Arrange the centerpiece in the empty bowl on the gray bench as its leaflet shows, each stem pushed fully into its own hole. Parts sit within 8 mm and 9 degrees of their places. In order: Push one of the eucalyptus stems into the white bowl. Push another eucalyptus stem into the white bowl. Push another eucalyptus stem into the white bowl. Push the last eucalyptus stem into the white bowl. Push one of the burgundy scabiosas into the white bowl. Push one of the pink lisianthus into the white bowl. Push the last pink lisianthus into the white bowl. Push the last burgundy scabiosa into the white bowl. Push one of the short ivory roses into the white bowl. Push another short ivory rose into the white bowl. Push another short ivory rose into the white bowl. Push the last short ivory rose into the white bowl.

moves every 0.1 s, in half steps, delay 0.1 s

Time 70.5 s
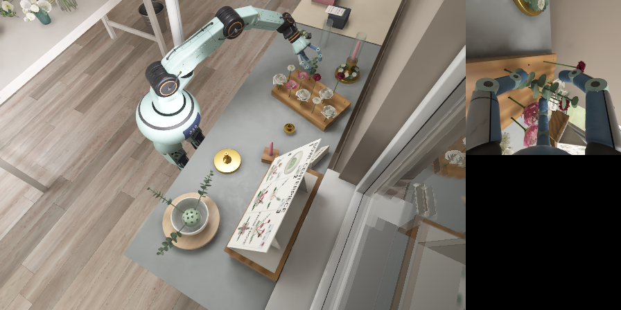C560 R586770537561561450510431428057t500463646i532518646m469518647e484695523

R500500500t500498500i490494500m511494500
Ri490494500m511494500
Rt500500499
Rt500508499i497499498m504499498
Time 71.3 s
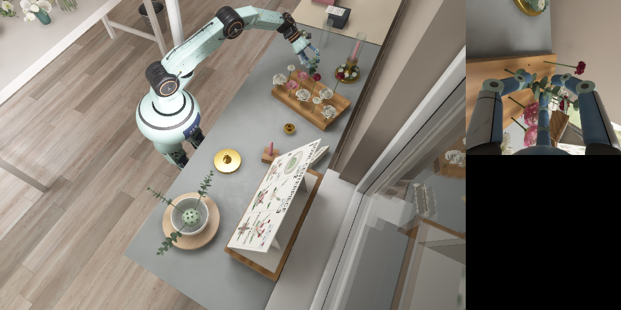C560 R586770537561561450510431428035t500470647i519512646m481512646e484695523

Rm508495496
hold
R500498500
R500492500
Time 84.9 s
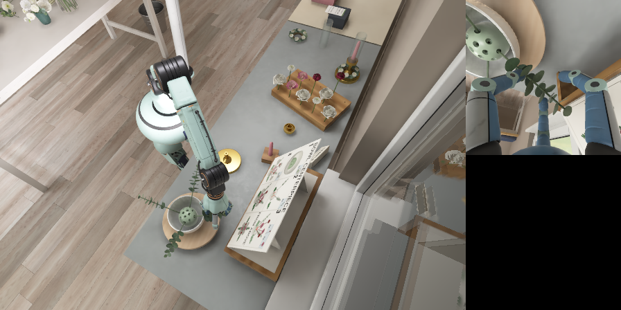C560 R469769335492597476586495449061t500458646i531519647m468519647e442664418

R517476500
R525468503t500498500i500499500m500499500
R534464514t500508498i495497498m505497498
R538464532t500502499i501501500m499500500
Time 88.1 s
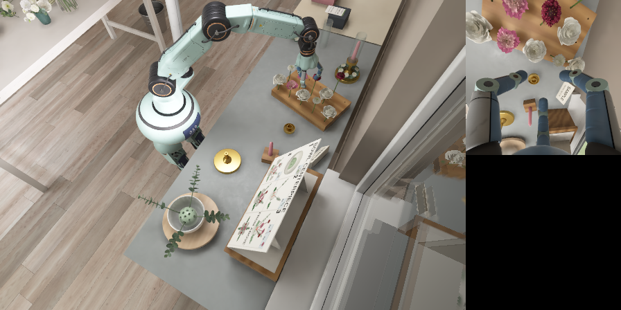C560 R570744488513599498557491419060t500462647i533519647m467519646e477664480

R552514572505508493500
R540514553503506495500
R529512535503504495500
R516508519
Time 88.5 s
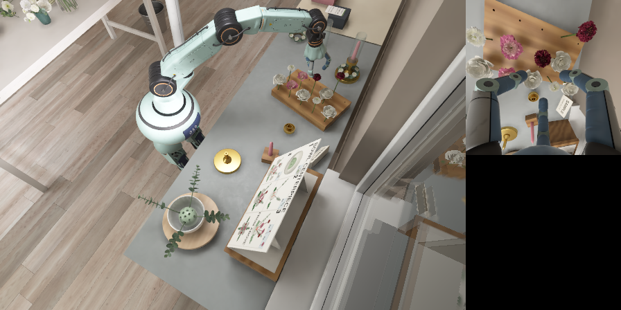C560 R582748505517598500552491415060t500462647i533519647m467519646e486677489

R507504510
R505504503501500498500
R503504502
hold
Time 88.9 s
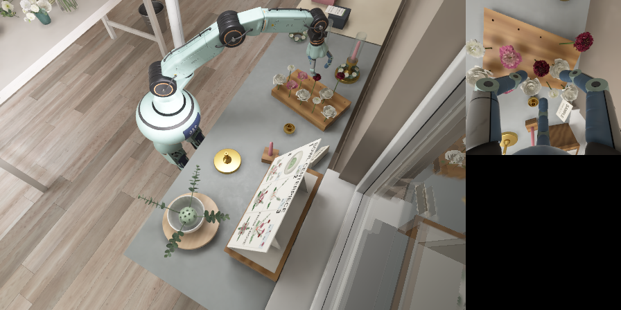C560 R584749507519598501551491415060t500462647i533519647m467519646e487678490

hold
hold
hold
R502514501
R502530504
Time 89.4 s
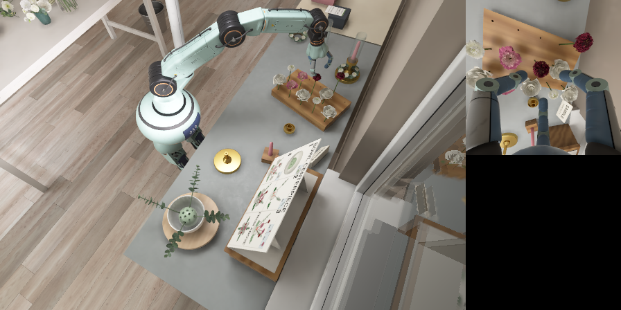C560 R584749507519598501551491415060t500462647i533519647m467519646e487678490

R502540504
R503544502
R503544500
R503536500
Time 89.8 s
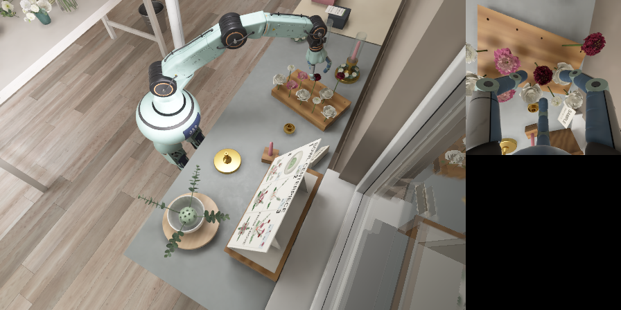C560 R585759508519598501551491415060t500462647i533519647m467519646e489682490

R502526501
R502520501
R500514500
R500510500
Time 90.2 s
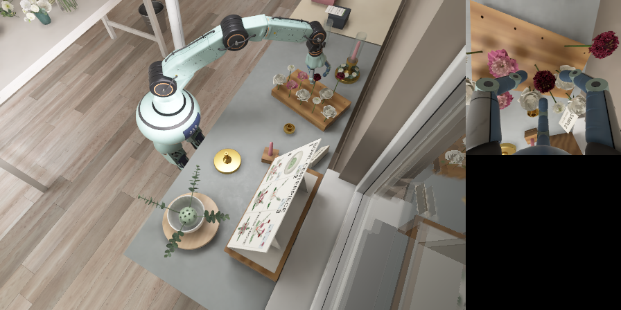C560 R585764508519598501551491415060t500462647i533519647m467519646e490683490

hold
R500502500
Rt500506500i495497500m505497500
Rt500512500i490494500m510494500
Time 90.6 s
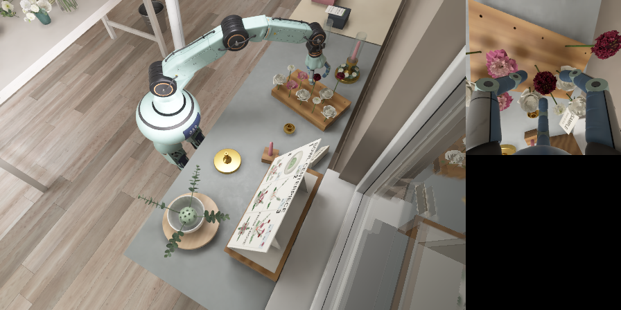C560 R585765508519598501551491415060t500462647i533519647m467519646e490683490

Rt500512500i490494500m510494500
Rt500511500i490494500m510494500
Rt500502499i497498499m502499499
Rt500504497i492494496m506497497
Rt500505497i491493495m507496496
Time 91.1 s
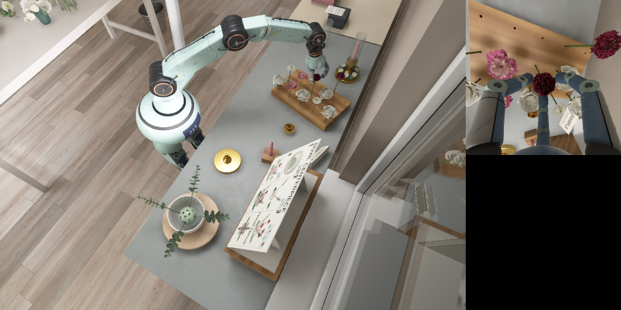C560 R585765508519598501551491415042t500472647i526516648m475514647e490683490

Ri492494496m506497497
Rt500507497i491494496m507497497
Rt500508497i490494496m508496497
Rt500509497i489493496m509495497
R500498500
R500492500
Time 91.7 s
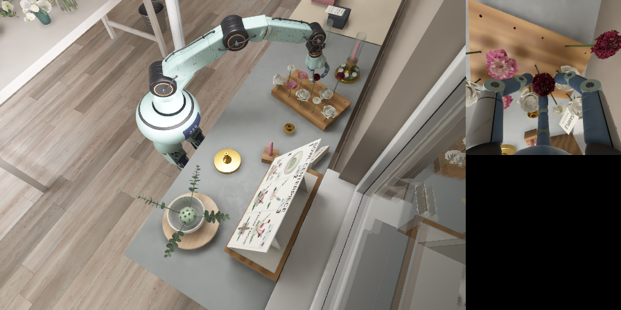C560 R585765508519598501551491415040t500472646i525515646m476513646e490683490

R500484500
R500476500
R500472500
R500464500
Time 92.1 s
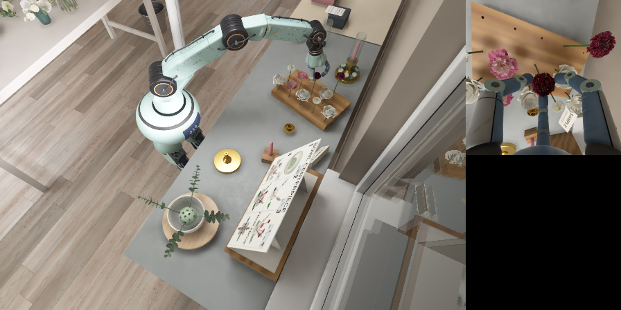C560 R585761508519598501551491415040t500472646i525515646m476513646e489682490

R502456501500502500500
R500446500
R500436497500504500500i489492495
R494420488503506500500
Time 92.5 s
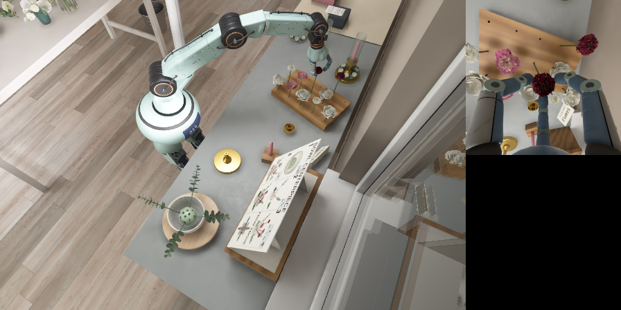C560 R585750508519598501550491414040t500472646i525515646m476513646e488680490

R485408480504508501500
R473402461504512501500
R461402445504514501500
R447416430504514501500
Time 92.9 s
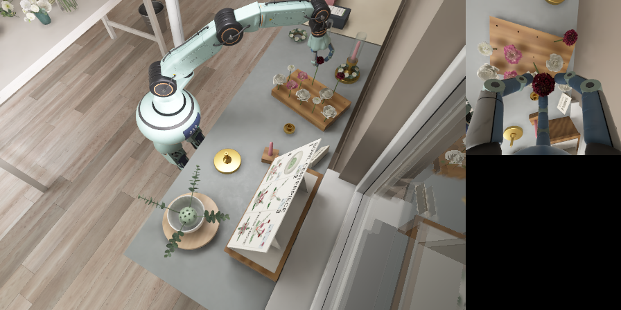C560 R581730502520598502543493410040t500472646i525515646m476513646e481669485

R439432420506516502500
R432446410506516502500
R428458405506516502500
R427468406506516502500i490491495
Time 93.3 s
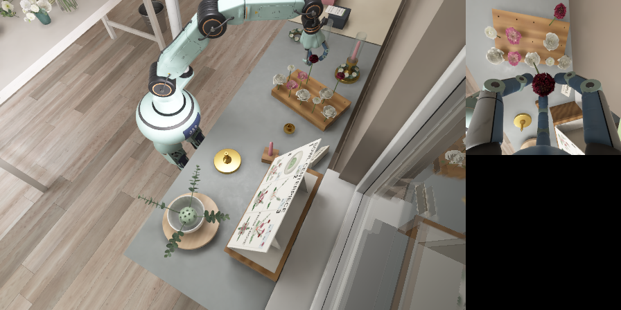C560 R569717486520598504534497406040t500472646i525515646m476513646e470657478

R425478405503516502500
R425486402503514502500
R424490404505514503500
R422494403505516503500
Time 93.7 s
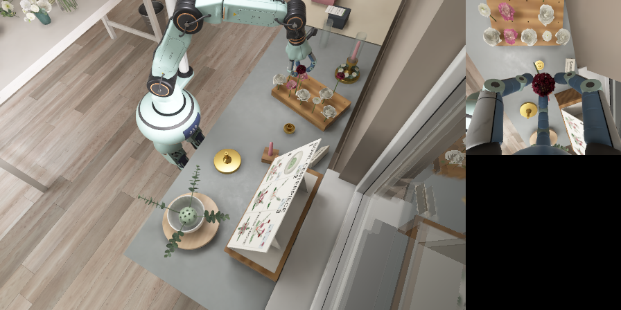C560 R552712465520598506523501403040t500472646i526514646m477513646e453646470

R424498404506516502500
R422502403506516502500
R420504401503516502500
R422506403503516502500
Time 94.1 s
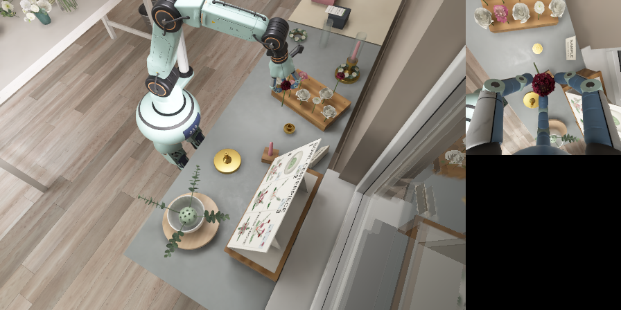C560 R533711441521597509509507401040t500472646i526514646m477513646e438639465

R423508405505516503500
R423512405505514503500
R421514404503514502500
R421514404504514505500
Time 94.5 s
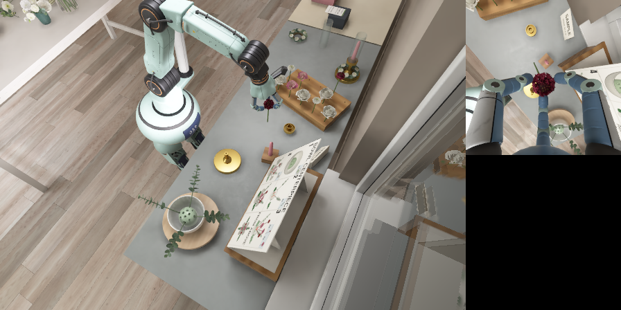C560 R518713422521597510499511401040t500472646i526514646m477513646e433638462

R419516403504516505500
R421518404503516502500
R418520405503514502500
R418520405505514503500
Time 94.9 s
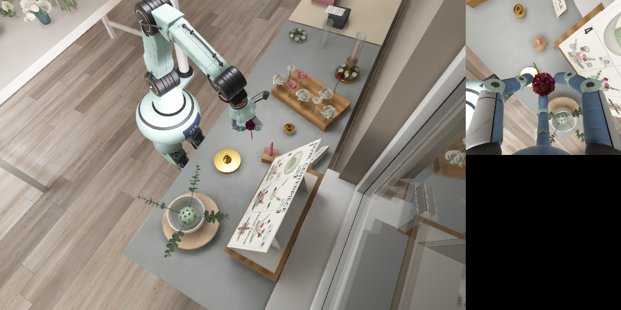C560 R500716401521597512487514402040t500472646i526514646m477513646e430638458

R418520405504514505500
R420522406504514505500
R421524407503514502500
R421524407503512502500
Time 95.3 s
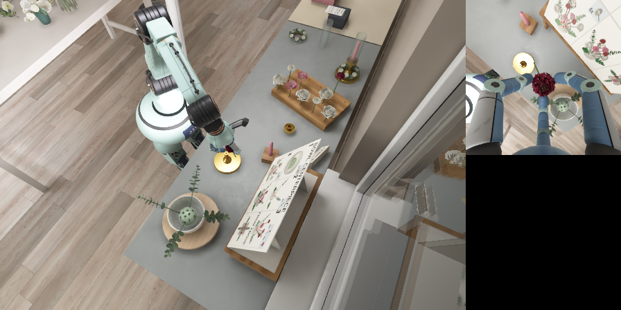C560 R480721378520597514475519405040t500472646i526514646m477513646e429642444

R417524406504512505500
R419526408504512505500
R419526408503514502500
R419526410503512502500
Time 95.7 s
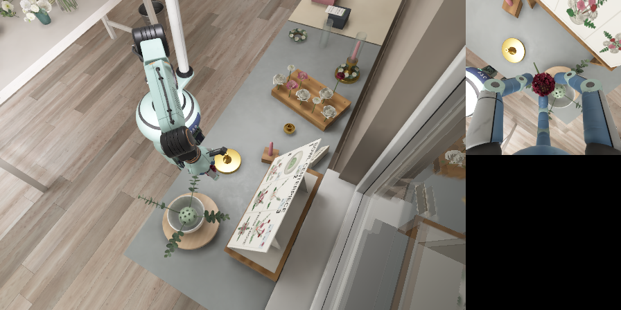C560 R462726358520597516466522408040t500472646i526514646m477513646e427650429

R418526412503512502500
R423528415500510503500i489492496m507494497
R428526422500506503500
R437524433
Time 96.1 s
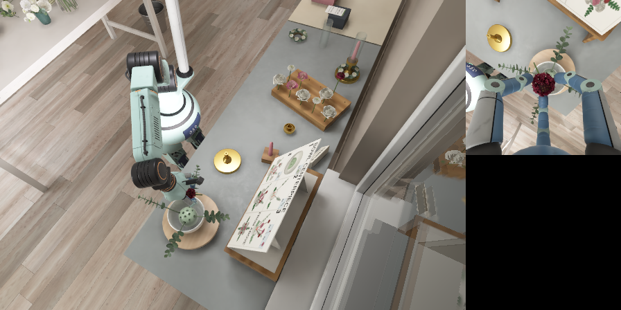C560 R446731341520597516459524412040t500472646i526514646m477513646e423658416

R446522442
R456518454
R467514467
R478510479
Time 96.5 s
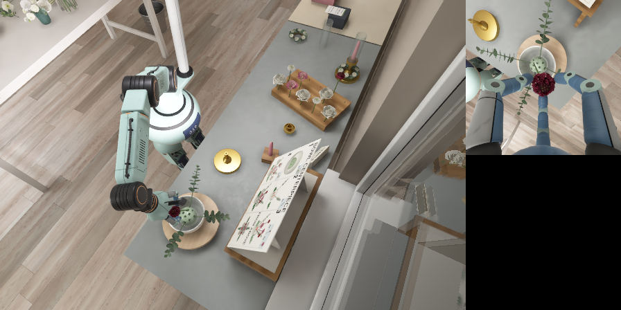C560 R434736328520597517458524412040t500472646i525514646m476513646e417669404

R485508487
R490506490
R493504493
R496504495500502500500
